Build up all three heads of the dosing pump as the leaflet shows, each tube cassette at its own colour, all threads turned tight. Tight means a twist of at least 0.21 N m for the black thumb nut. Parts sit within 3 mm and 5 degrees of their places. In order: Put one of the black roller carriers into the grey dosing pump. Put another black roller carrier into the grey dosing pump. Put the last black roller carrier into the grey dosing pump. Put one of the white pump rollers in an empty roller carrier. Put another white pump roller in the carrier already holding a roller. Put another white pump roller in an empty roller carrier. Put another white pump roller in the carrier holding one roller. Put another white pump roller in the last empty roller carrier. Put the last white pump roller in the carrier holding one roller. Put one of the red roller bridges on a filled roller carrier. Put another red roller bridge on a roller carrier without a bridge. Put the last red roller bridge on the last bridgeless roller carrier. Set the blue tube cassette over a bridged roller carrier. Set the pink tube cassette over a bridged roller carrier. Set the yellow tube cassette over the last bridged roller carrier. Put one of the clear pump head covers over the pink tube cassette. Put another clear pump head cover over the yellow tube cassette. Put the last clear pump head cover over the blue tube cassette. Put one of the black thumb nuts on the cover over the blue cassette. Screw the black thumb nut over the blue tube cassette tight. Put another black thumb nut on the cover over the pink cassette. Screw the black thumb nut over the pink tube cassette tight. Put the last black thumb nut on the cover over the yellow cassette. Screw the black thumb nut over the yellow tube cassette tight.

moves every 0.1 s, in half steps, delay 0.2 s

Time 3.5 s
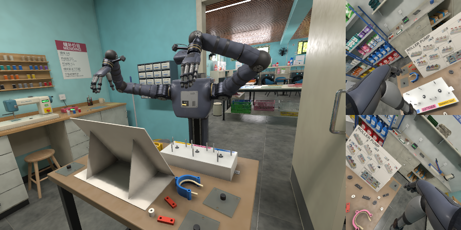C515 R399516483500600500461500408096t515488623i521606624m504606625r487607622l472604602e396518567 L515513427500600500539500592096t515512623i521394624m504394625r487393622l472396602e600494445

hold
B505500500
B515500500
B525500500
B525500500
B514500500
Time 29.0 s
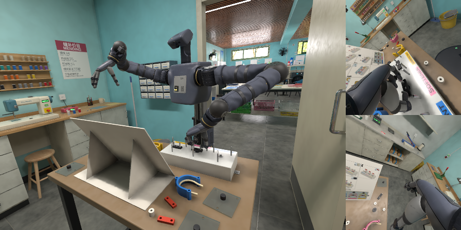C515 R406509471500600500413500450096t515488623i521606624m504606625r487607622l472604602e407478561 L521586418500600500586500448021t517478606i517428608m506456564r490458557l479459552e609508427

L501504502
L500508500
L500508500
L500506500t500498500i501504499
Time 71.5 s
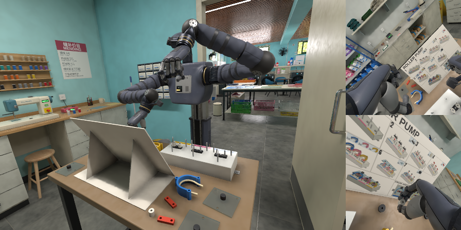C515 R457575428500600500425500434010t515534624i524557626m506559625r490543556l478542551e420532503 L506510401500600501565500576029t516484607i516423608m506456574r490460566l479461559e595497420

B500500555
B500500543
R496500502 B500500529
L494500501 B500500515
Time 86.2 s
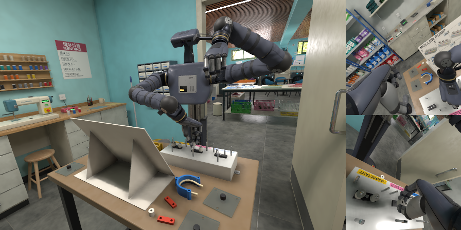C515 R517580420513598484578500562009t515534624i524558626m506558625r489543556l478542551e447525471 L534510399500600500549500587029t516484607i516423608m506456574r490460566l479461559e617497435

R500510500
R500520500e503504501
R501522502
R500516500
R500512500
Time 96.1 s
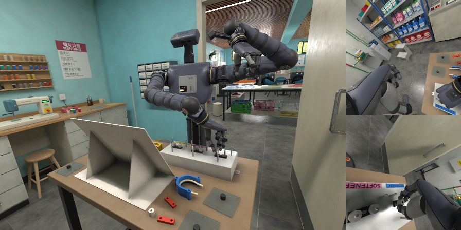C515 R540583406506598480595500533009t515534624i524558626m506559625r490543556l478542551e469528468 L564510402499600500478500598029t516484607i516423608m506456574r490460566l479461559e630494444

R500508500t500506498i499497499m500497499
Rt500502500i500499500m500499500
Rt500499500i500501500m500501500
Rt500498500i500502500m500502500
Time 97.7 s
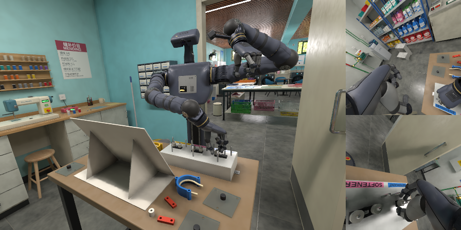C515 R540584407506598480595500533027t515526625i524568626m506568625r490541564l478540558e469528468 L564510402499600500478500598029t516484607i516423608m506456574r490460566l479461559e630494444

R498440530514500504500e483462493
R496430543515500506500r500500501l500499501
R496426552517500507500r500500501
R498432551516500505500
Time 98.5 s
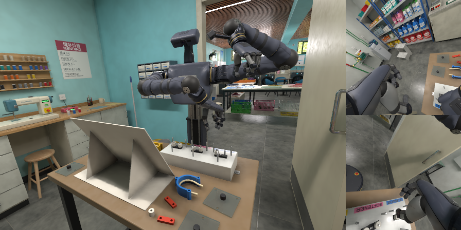C515 R539559422500600497595500532034t515522625i524571626m506571625r490540566l479539560e461515466 L564510402499600500478500598029t516484607i516423608m506456574r490460566l479461559e631494444

Re498492501
R500500500
hold
hold
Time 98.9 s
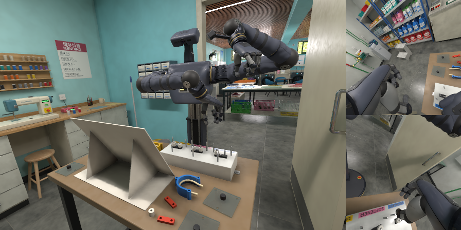C515 R539557424500600499595500533034t515522625i524572626m506571625r490540566l479539560e460512466 L564510402499600500478500598029t516484607i516423608m506456574r490460566l479461559e631493445

Lt501501503i500497505m500500504
Lt503508512i501488514m499496522
Lt499518516i502478516m499474543
Lt497525512i504476510m500448545
Lt499519505i505488504m501447528
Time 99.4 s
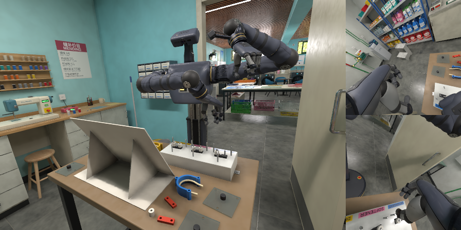C515 R539557424500600499595500533034t515522625i524571626m506571625r490540566l479539560e460512466 L564510402499600500478500598056t517496621i517405624m505445608r490460566l479461559e631493445

Lt501511501i505497501m502462509
Lt500504500i504499500m501482500
hold
hold
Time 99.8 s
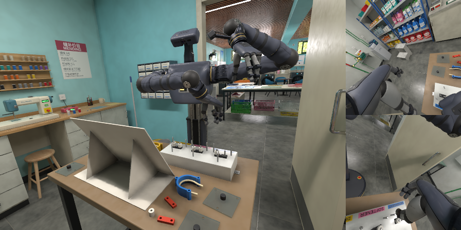C515 R539557424500600499595500533034t515522625i524572626m506571625r490540566l479539560e460512466 L564510402499600500478500598096t517512623i523397625m506397626r490460566l479461559e631493445

L498500492500504500500t499497501i500504501m500504500
L494504481500508500500t499488501i500512501m500512500
L493516470500512500500t500485501i500512501m500512500
L490530460500516500500t500488500i500510499m500512500
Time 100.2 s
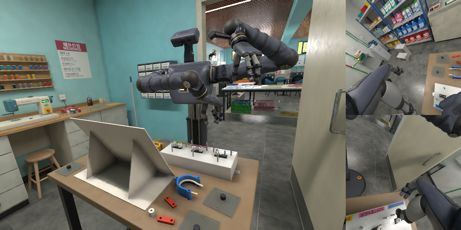C515 R539557424500600499595500533034t515522625i524571626m506571625r490540566l479539560e460512466 L563510400499600500481500598093t515508624i524401626m506399625r490460566l479461559e631494444

L489542451500520500500t500490500i500509500m500512500
L488552445500524500500t500488500i500510500m500512500
L488558440498526501500t500486500i500512500m500512500
L487562439498528501500i500511500m500512500
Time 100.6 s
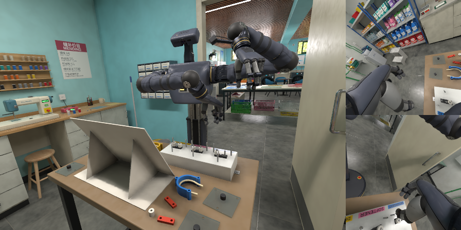C515 R539557424500600499595500533034t515522625i524572626m506571625r490540566l479539560e460512466 L561520388500600501498499600058t515489625i524416626m506417625r490460566l479461559e630498444

L492562439498528501500t500491500i500511500m500512500
L499562439498528501500t500491500i500511500m500511500
L506564440498528501500t500492500i500506500m500505500
L512566443500528500500t500496500i500505500m500503500
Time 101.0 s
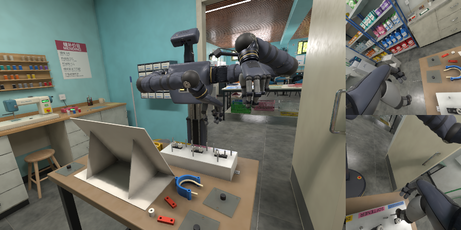C515 R539557424500600499595500533034t515522625i524572626m506571625r490540566l479539560e460512466 L559531377499600501516499599035t515479625i524428626m506430625r490460566l479461559e630503443

L519566444500528500500m500502500
L525564445498528501500t500495499i500505499m500504499r500500498l500500499
L531562449498528501500t500499500i500500499m500501500r500499500l500500501
L537562450498526501500i500499500m500499500
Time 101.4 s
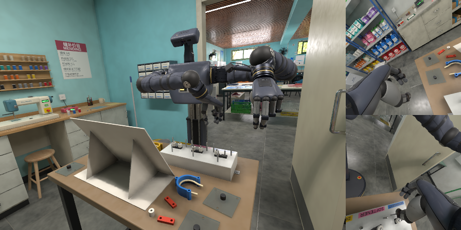C515 R539557424500600499595500533034t515522625i524571626m506571625r490540566l479539560e460512466 L563545364500600501536499593025t515474625i524434626m506434625r490460566l479461559e629508442

L539564454498526501500r500500501
L539566458498528501500
L536568462498528501500
L531572465500528500500e474526487
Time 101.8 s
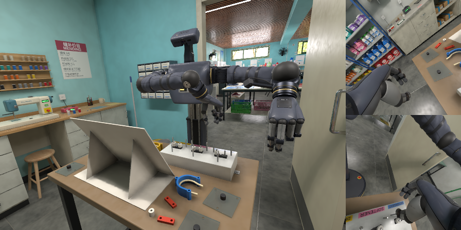C515 R539557424500600499595500533034t515522625i524571626m506571625r490540566l479539560e460512466 L571559354499600501555499584026t515473625i524433626m506433625r490460566l478461560e627514441

L526576472499526498500e471528484
L518572479497524499500e471528484
L511564487498522501500e471532489
L508554493500518500500e472530490
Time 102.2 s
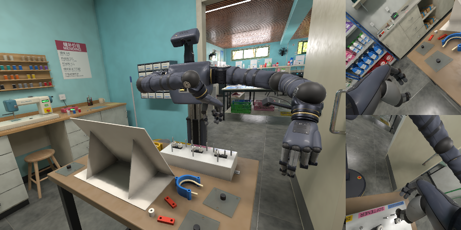C515 R539557424500600499595500533034t515522625i524572626m506571625r490540566l479539560e460512466 L577575348499600501570500572026t515474625i524433626m506433625r490460566l478461560e621520437

L504540498499514498500e479518491
L502528499499510498500e485510492
L500512500e492508498
hold
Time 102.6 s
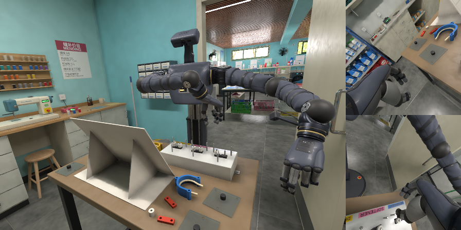C515 R539557424500600499595500533034t515522625i524572626m506571625r490540566l479539560e460513466 L578584347500600501577500564026t515474625i524433626m506433625r490460566l478461560e616524435

hold
L500500500
B500500499
B500500492
B500500479
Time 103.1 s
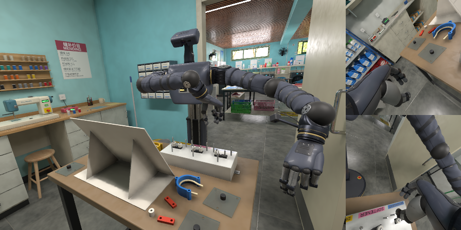C515 R539557424500600499595500533034t515522625i524572626m506571625r490540566l479539560e460513466 L578585347500600501577500563026t515474625i524433626m506433625r490460566l478461560e616525435

R496500502 L496498500 B500500464
B500500450
B500500439
R494498501 L494498501 B500500432
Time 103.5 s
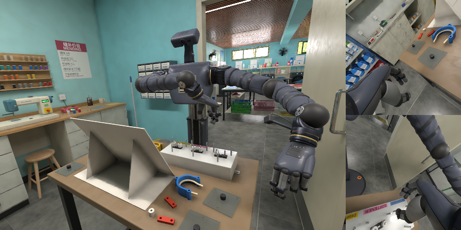C515 R530557424500600499597501526034t515522625i524572626m506571625r490540566l479539560e453513474 L563585344500600501582500557026t515474625i524433626m506433625r490460566l478461560e605525428

B500500428
B500500427
B500500429
B500500435
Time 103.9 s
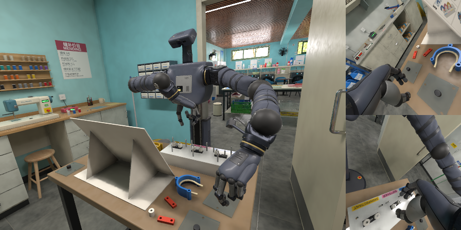C515 R502557427500600499600500502034t515522625i524572626m506571625r490540566l479539560e440513492 L515585342500600501593500537026t515474625i524433626m506433625r490460566l478461560e579525415

B500500443
B500500455
R504500500 L504500500 B500500469
B500500484
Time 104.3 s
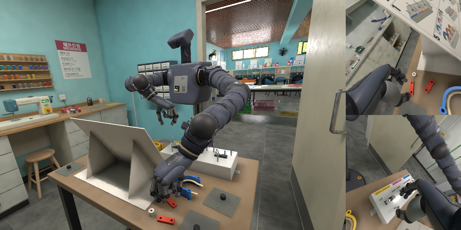C515 R482557435500600499599500485034t515522625i524572626m506571625r490540566l479539560e432513509 L480585348500600501598499520026t515474625i524433626m506433625r490460566l478461560e556525409

R505500497 L508500498
hold
hold
hold
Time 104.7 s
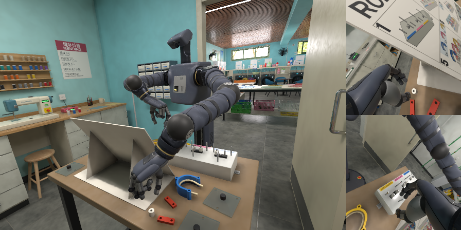C515 R480557436500600499598500482034t515522625i524572626m506571625r490540566l479539560e432513511 L476585350500600501598500517026t515474625i524433626m506433625r490460566l478461560e553525408

hold
L495508503
L492518502
L494528501500502500500
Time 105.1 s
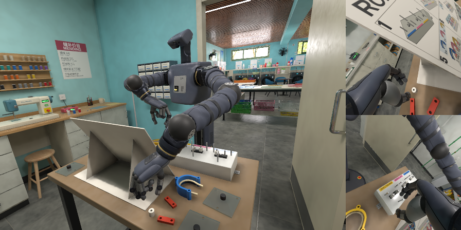C515 R480557436500600499598500482034t515522625i524572626m506571625r490540566l479539560e432513511 L476585350500600501598500518026t515474625i524433626m506433625r490460566l478461560e552525408

L496530502
L499522503
hold
hold
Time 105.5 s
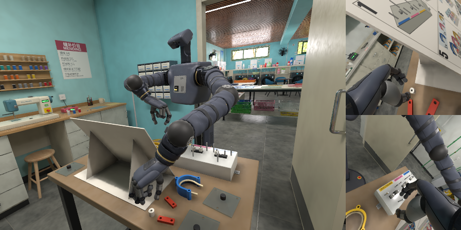C515 R480557435500600500598500482034t515522625i524572626m506571625r490540566l479539560e432513511 L475591350500600501599500517026t515474625i524433626m506433625r490460566l478461560e550528409

hold
hold
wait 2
L498498501
hold
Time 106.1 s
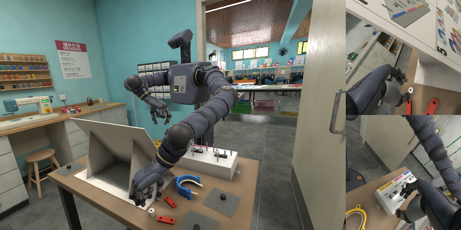C515 R480557436500600499598500482034t515522625i524572626m506571625r490540566l479539560e432513511 L475591350500600501599500517026t515474625i524433626m506433625r490460566l478461560e550528409

hold
L500500500
L500502500
L502520499
L504538498
L502544499500498500500
L500540500
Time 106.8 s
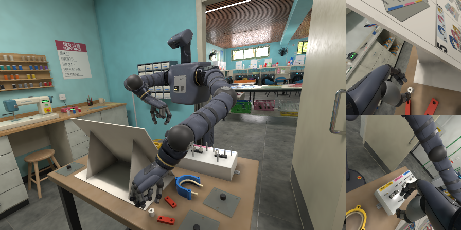C515 R480557436500600499598500482034t515522625i524572626m506571625r490540566l479539560e432513511 L475596350500600501599500517026t515474625i524433626m506433625r490460566l478461560e548530410

L500532500
L500520500
hold
hold
